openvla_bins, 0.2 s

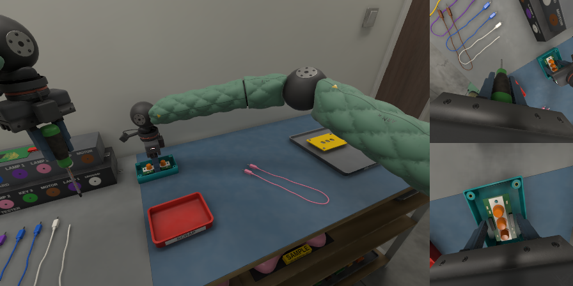R -228 85 768, 4 86 50, -39 -45 80, 62. L -341 16 433, 4 86 51, 42 -47 77, 29. Base. Camera 487, -4 -86 -51

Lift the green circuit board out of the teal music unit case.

128 128 128 128 128 128 102 128 128 128 128 128 128 24 128 128 128
